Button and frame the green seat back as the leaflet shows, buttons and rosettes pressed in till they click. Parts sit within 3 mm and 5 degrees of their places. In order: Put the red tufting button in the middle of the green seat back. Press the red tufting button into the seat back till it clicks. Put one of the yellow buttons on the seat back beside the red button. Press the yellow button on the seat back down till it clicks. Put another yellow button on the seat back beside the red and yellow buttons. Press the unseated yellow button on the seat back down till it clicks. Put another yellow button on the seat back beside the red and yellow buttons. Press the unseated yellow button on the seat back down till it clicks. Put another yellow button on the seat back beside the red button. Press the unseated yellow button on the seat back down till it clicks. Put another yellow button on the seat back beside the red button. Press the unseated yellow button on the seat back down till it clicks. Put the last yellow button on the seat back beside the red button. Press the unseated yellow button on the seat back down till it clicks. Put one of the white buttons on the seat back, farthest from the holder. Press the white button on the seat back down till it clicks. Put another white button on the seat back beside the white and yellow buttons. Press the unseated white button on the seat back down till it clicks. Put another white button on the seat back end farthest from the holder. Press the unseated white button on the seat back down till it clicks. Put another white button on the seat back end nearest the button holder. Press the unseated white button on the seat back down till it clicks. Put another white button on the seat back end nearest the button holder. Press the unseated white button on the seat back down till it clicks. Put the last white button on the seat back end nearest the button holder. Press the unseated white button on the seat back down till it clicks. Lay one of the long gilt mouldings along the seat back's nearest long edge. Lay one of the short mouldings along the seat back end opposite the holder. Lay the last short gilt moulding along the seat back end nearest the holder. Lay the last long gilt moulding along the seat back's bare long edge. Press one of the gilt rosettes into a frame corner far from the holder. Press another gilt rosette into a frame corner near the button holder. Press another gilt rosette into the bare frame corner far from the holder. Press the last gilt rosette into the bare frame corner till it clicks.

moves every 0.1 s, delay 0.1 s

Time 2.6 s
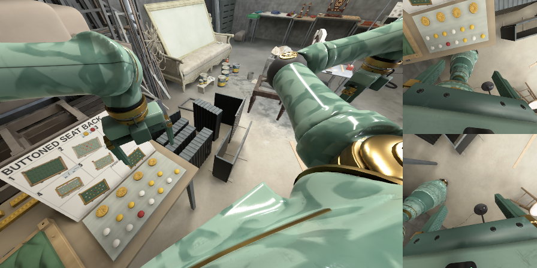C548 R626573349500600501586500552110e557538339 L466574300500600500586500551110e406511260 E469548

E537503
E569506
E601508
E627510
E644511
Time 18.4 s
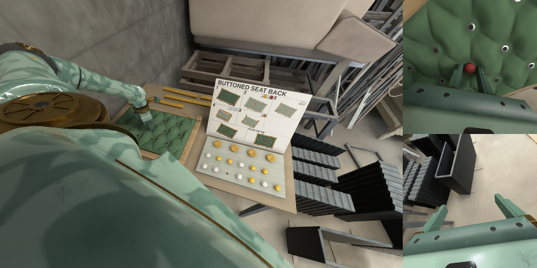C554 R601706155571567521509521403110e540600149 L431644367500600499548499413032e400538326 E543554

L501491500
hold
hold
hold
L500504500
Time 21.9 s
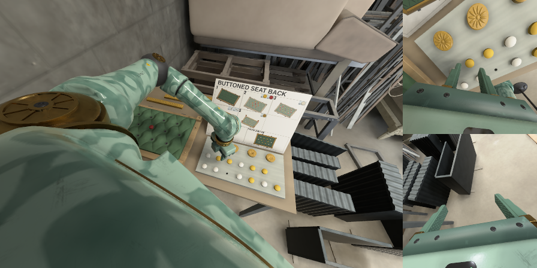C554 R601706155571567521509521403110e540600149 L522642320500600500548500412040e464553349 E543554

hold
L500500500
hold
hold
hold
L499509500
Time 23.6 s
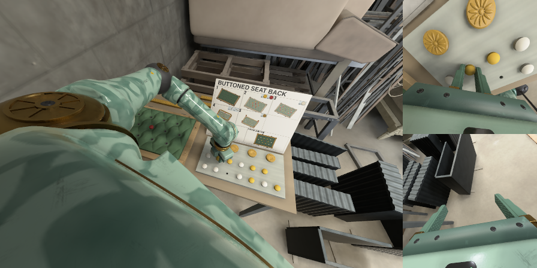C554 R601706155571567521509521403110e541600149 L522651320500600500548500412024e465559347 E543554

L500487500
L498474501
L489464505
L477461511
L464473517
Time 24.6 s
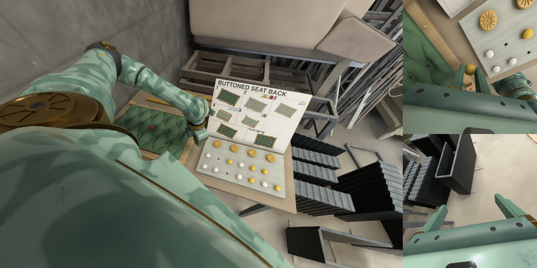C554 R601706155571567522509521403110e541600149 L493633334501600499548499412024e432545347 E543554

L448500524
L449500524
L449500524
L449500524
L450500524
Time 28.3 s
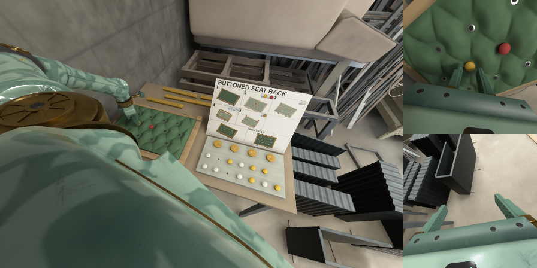C554 R601706155571567521509521403110e540600149 L411641374500600500549500413032e396537323 E543554

hold
hold
hold
hold
L500504500
L500509500
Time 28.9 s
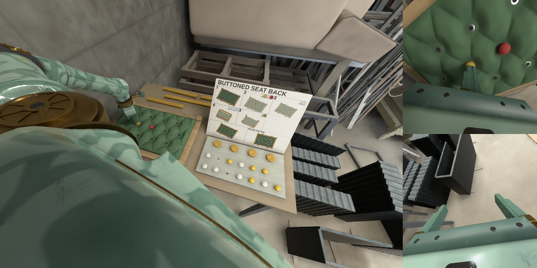C554 R601706155571567521509521403110e540600149 L410641374500600500549500413000e396537322 E543554

L500510500
L500511500
L500511500
hold
hold
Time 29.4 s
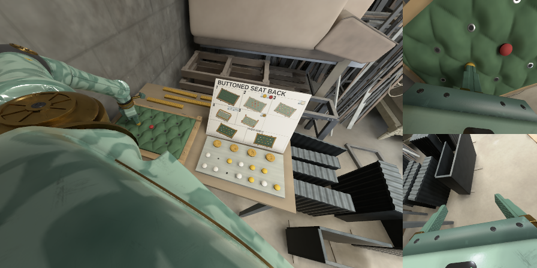C554 R600706155571567522509522403110e540600150 L410643375500600500549501413000e397538325 E543554

L501500500
L504489498499500500516
L516479493500500500500
L531477485501500500521
L541486480
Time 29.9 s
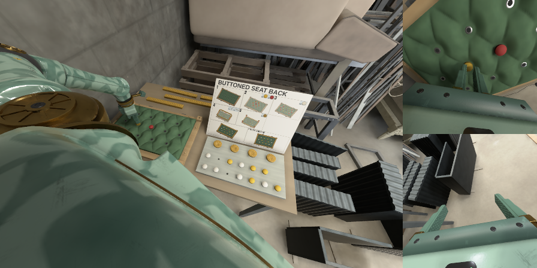C554 R601705155571567521509521403110e540600148 L414639372500600499549500413016e395536320 E543554

L546496479499500500504
L548500480
L548500479
L549500477500500499500
L549500478
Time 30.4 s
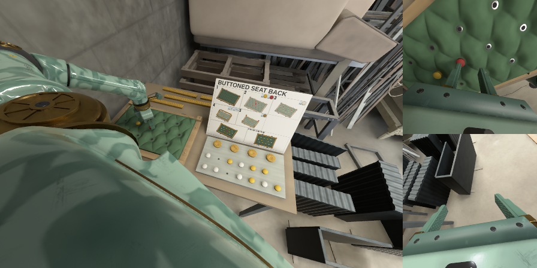C554 R601706155571567521509521403110e540600149 L438635361499600499549500413040e396535322 E543554

L548500478
L548500478
L548500478
L549500478
L549500478e534509524
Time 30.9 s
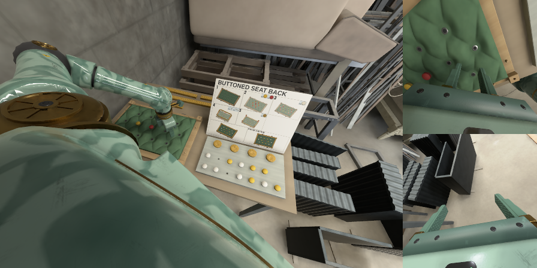C554 R601706155571567521509521403110e540600149 L465635348500600500548500413040e407540333 E543554

L549500478
L548499479
L548500478
L548500478
L548499478
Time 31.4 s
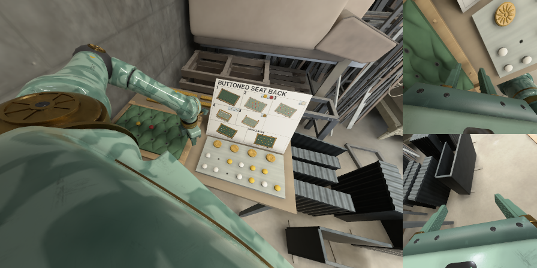C554 R601706155571567521509521403110e541600149 L491636336500600500548500413040e428546345 E543554

L548499478e552506511
L548500478
L548500478
L548500478
L546503479
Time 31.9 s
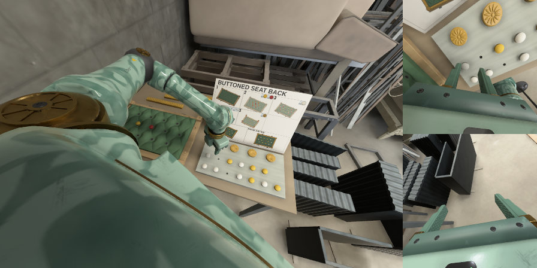C554 R601706155571567521509521403110e540600149 L518636324499600500549500413040e457550350 E543554

L540507481
L526513488
L510517495
L501513499
hold
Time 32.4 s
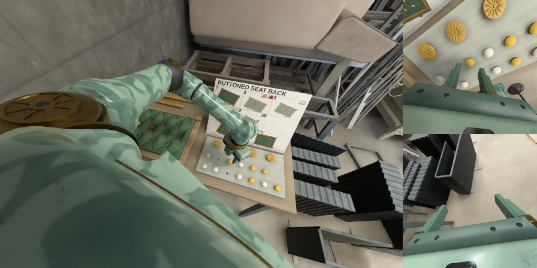C554 R601706155571567521509521403110e540600149 L535641316499600499549500413040e476556346 E543554

hold
hold
hold
hold
hold
L500509500
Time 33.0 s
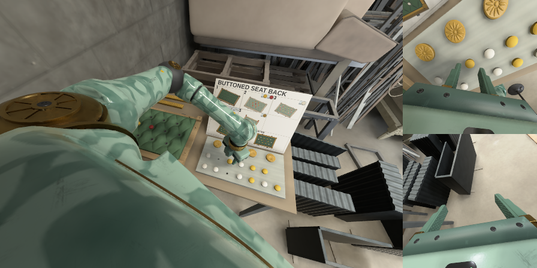C554 R601706155571567521509521403110e540600149 L535642316500600499548500413040e476557345 E543554

L500518501
L500519501
L500515500
L500508500
L500502500
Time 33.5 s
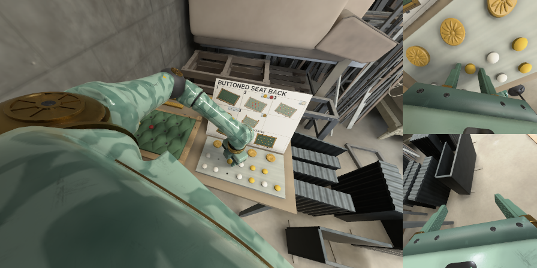C554 R601706155571567521509521403110e540600149 L535650316500600499549499413040e476561344 E543554

L500500500
L500500500500500500460
hold
hold
hold
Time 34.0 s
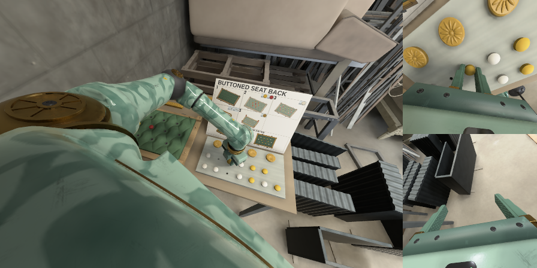C554 R601706155571567521509521403110e540600149 L535650316500600499548499413024e476562343 E543554

L500497500
L500487500
L498476501
L490466505
L481461512500500500500
L468471520
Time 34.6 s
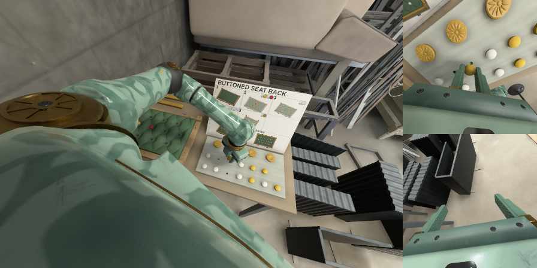C554 R601706155571567521509521403110e540600149 L533641317500600500548500413024e473556346 E543554

L458486526
L454496529
L454499529
L454500529
L454500529
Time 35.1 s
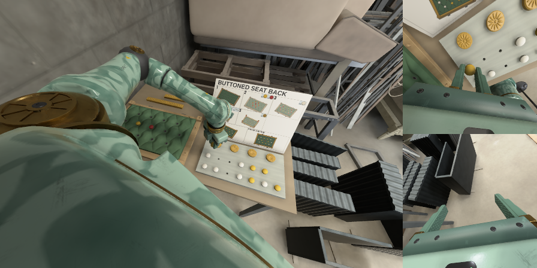C554 R601706155571567522509521403110e540600149 L512633331501600499548499412024e448548349 E543554

L454500529
L454500529
L454500529
L455500529
L454500530
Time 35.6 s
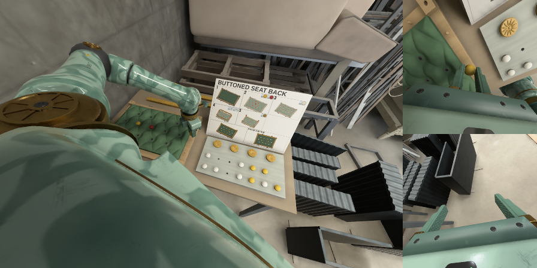C554 R601706155571567522509521403110e540600149 L487633347501600499548499412024e423544343 E543554

L454500530
L455499529
L454500529
L454500529
L455499529
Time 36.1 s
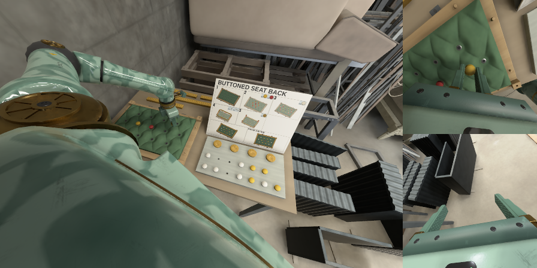C554 R601706155571567522509521403110e540600149 L462633364501600499548499413024e408540334 E543554

L454499529
L455500528
L456500528
L458499527
L466499522
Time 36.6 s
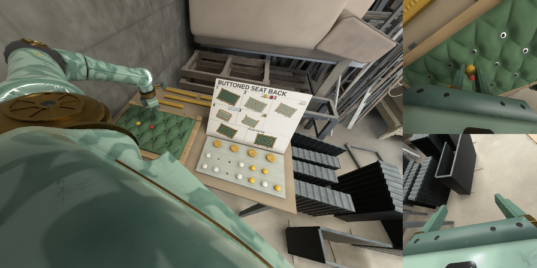C554 R601706155571567522509521403110e540600149 L437633380501600499549499413024e403538330 E543554

L477500515
L489500507
hold
L500499500500500501500
hold
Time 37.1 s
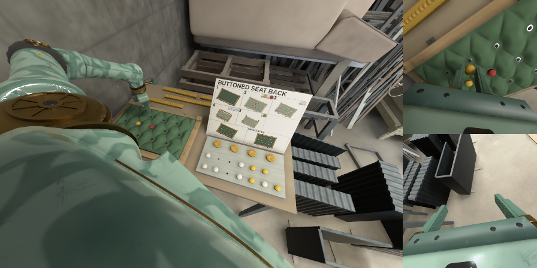C554 R601706155571567521509521403110e540600149 L426633387501600500548499413024e404538330 E543554

hold
hold
hold
L500511499
L500522500
L499523501
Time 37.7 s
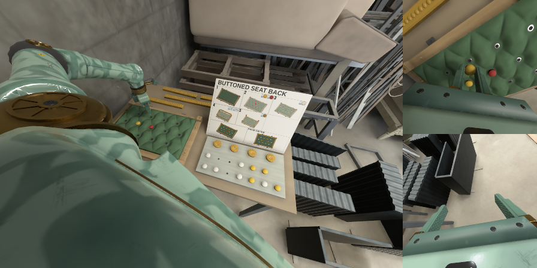C554 R601706155571567521509521403110e540600149 L426635387500600499548499413024e405539331 E543554

L499519500
L500514499
L500509500501500500510
L500504500500500500508
L500501500500500500500
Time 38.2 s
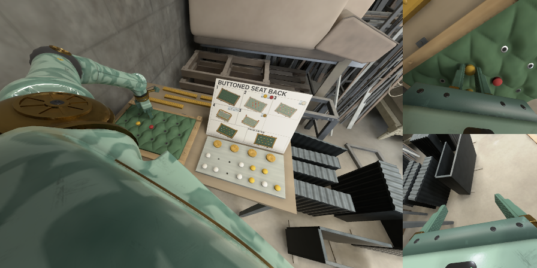C554 R601706155571567521509521403110e540600149 L426644387500600500549500413034e409543334 E543554

L500500500
L500499500
L500494500
L500489500
L500491500
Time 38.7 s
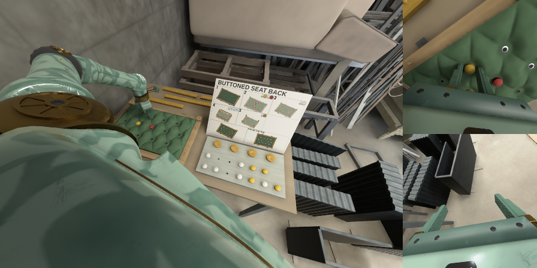C554 R601706155571567521509521403110e540600149 L426643387500600500549500413032e408542333 E543554

hold
hold
L500500500500500500469
hold
hold
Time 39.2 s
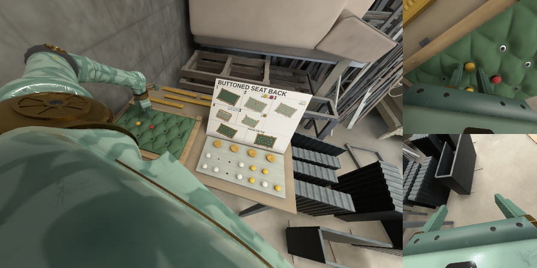C554 R601706155571567521509521403110e540600149 L426642387500600500548500413032e407541333 E543554

hold
hold
L500504500
L500509500
L500511500
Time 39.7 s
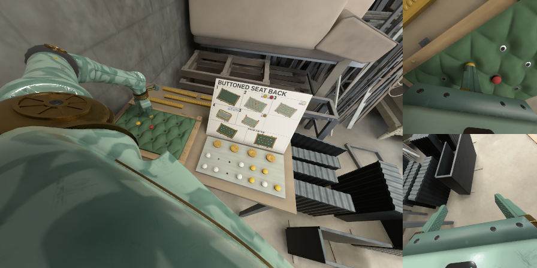C554 R601706155571567521509521403110e540600149 L426642387500600500549500413000e408542334 E543554

L500512500
hold
L499512500
hold
hold
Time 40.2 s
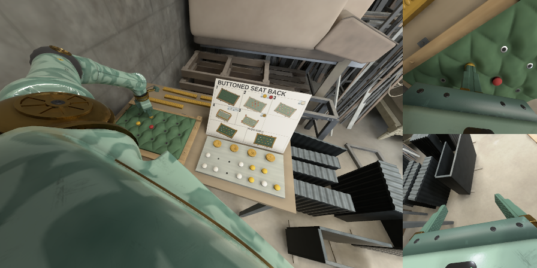C554 R601706155571567522509522403110e540600150 L426643388500600501549500413000e408543335 E543554

L500499499
L503488498499500500516
L517479491
L533478480500500500525
L543486474
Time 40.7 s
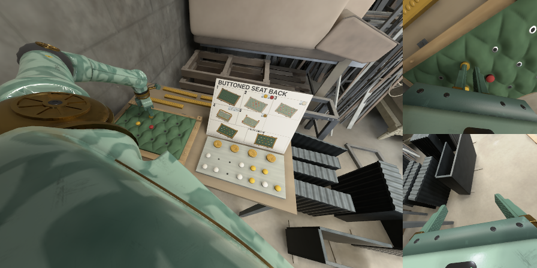C554 R601706155571567521509521403110e540600149 L431638384500600500549500413030e406540332 E543554

L547496474500500500506
L548500473
L549500472
L548500472
L547500472
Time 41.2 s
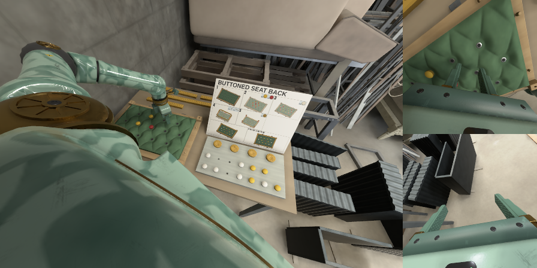C554 R601706155571567521509521403110e540600149 L457635369500600500549500413040e407540333 E543554

L548500472e521505515
L548500473e525507516
L549499473e528509516
L548500471
L548500472
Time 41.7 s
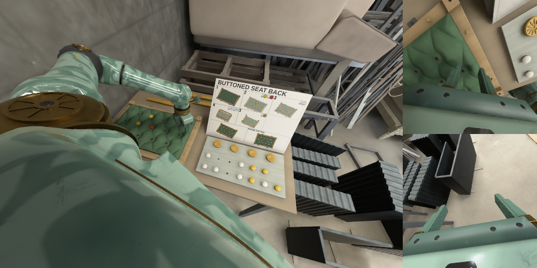C554 R601706155571567521509521403110e540600149 L483635353500600500549500413040e419544341 E543554

L548500472
L548500472
L548499472
L547499472500500499500
L547500472
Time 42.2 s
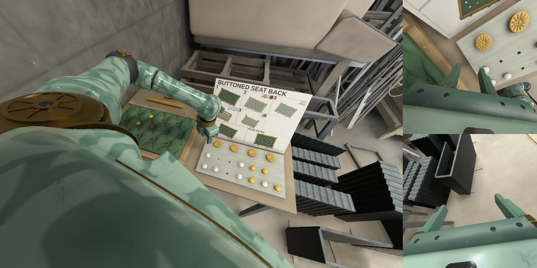C554 R601706155571567521509521403110e540600149 L509635338500600500549500413040e441551348 E543554

L547500472e551506501
L548500472
L548499473
L548499472
L548499472
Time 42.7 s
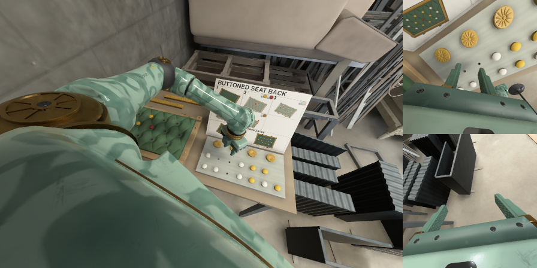C554 R601706155571567521509521403110e540600149 L535635323500600500549500413040e469555347 E543554

L547500472
L545503473
L541507475
L527514484
L511518494
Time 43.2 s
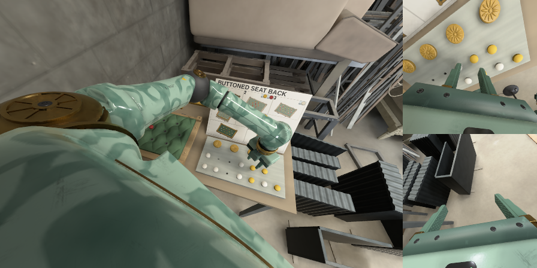C554 R601706155571567521509521403110e540600149 L560638308500600500549500413040e495559337 E543554

L502513500
hold
hold
hold
hold
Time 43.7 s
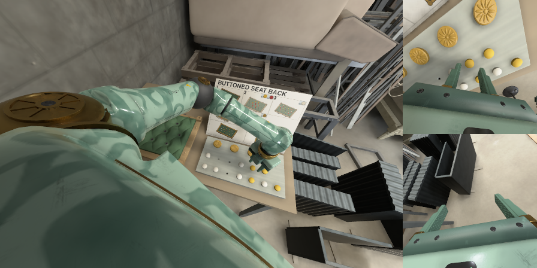C554 R601706155571567521509521403110e540600149 L561642308500600500549500413040e498562333 E543554

L499500500
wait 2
L500509500
L500518501
L500520501
L500516500
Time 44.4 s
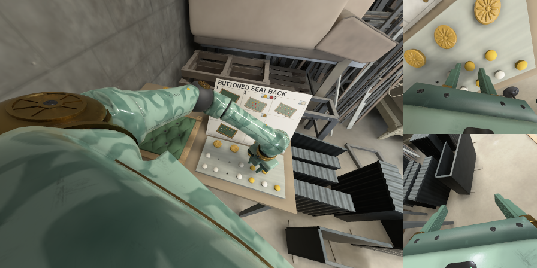C554 R601706155571567521509521403110e540600149 L561647308500600500549500413040e498565332 E543554

L500508500
hold
hold
L499500500500500500460
hold
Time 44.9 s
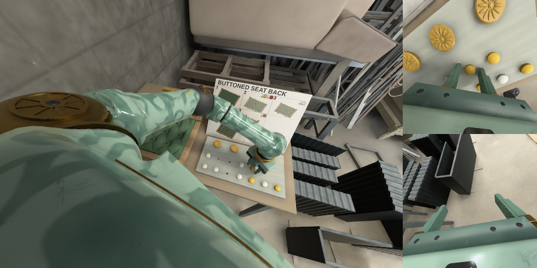C554 R601706155571567521509521403110e540600149 L561650308500600500549500413038e498567331 E543554

hold
hold
L500498500
L500488500
L498475500
L490465503
